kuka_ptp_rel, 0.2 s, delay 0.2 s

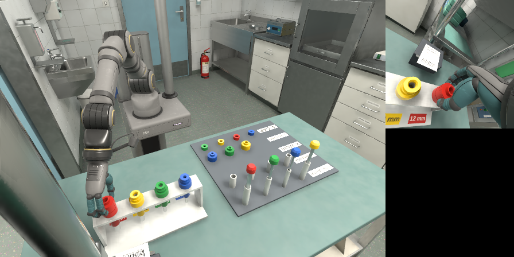R joints 28 34 7 80 -14 30 16, 592 -225 149, 0 1 -100, 87 -50 0, 36, tips 13 13 104, 18 61 105, 3 62 105. Torso joints 573. Base. Camera 972 -144 595, -75 32 -58, 41 91 -3

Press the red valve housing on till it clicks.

PTP_REL {A1 1.13, A2 -3.38, A3 0.91, A4 3.28, A5 1.33, A6 -0.14, A7 -0.75}
GRIP(42.7)
SET_index({index_x 0.0, index_y 1.2, index_z -0.2})
SET_middle({middle_x 0.0, middle_y 1.2, middle_z 0.0})
